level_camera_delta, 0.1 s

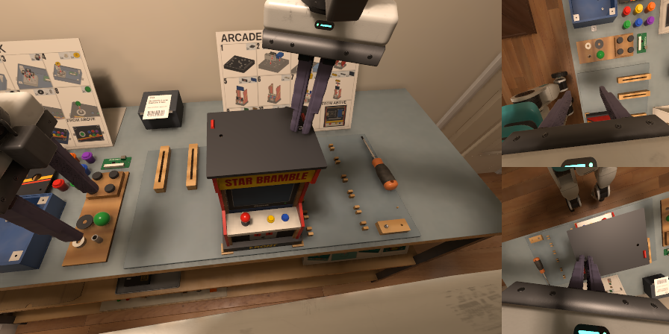R 81 251 270, 0 100 0, -95 0 32, 8. L -264 319 152, 0 100 0, -10 0 99, 70. Base. Head -8 54. Camera 547, 0 81 59, 100 0 0

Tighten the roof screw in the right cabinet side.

R500500500500558500492 L500500500 B500500500
